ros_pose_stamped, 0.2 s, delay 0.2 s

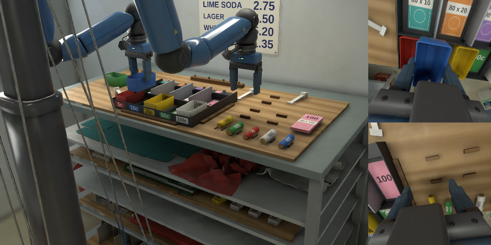R 490 -280 107, 0 0 -100, -1 -100 0, 76. L 376 89 131, 0 1 -100, -2 -100 -1, 57. Base. Camera -600 -883 514, 72 58 -39, 61 -79 -5
right_pose: {position: {x: 0.4905, y: -0.2804, z: 0.1068}, orientation: {x: -1.000, y: 0.005, z: 0.001, w: 0.001}}
right_gripper: {position: 0.0756}
left_pose: {position: {x: 0.3756, y: 0.0890, z: 0.1309}, orientation: {x: -1.000, y: 0.009, z: 0.000, w: 0.004}}
left_gripper: {position: 0.0569}
base: {forward: 0.0000, left: 0.0000, turn_left: 0.000}

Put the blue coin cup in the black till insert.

right_pose: {position: {x: 0.4928, y: -0.3788, z: 0.1053}, orientation: {x: -1.000, y: 0.008, z: 0.002, w: -0.003}}
left_pose: {position: {x: 0.3582, y: 0.0671, z: 0.1197}, orientation: {x: -1.000, y: -0.001, z: 0.000, w: 0.000}}
left_gripper: {position: 0.0530}
base: {forward: 0.0001, left: 0.0000, turn_left: 0.000}
